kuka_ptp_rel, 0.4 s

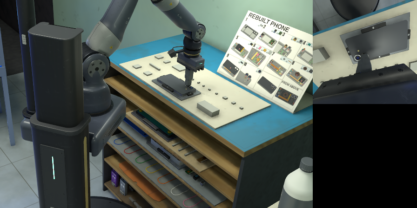R joints 43 38 95 0 47 -8, 373 -287 47, 0 1 -100, 57 82 0, 0. Torso joints 512. Base. Camera -1205 -588 879, 83 23 -51, 29 -95 6

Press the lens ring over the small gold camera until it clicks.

PTP_REL {A1 -0.01, A2 0.96, A3 0.03, A4 0.00, A5 -0.97, A6 0.01}
GRIP(0.2)
